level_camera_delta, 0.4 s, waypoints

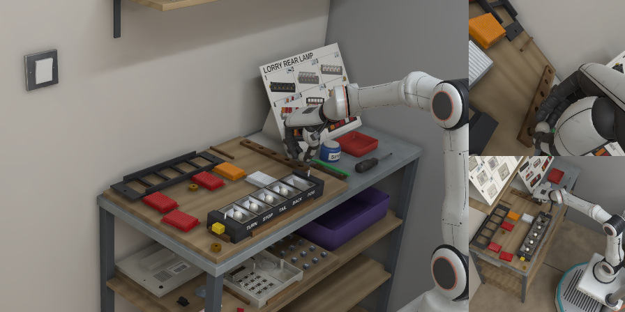R 266 898 1848, 13 95 30, -73 -11 67, 15, tips 22 47 177, 34 83 178, 9 85 178, -14 58 87, -30 57 78. Camera 969, 3 45 89, 100 -7 0

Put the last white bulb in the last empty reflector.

R480472468500499501485t500505499i500499499m500496499r501500500l501500501
